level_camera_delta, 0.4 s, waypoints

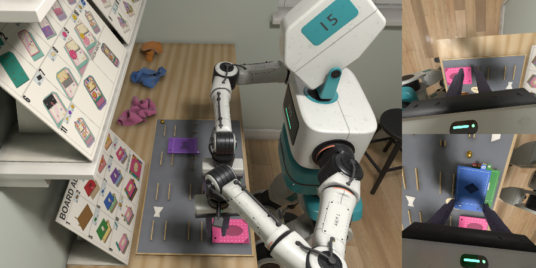R 74 993 692, 0 100 0, 100 0 -2, 87. L 52 941 522, 0 100 0, -100 0 -7, 33. Base. Camera 1863, 0 71 70, 100 -1 0

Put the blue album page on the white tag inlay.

R532501507501500501489 B500500500
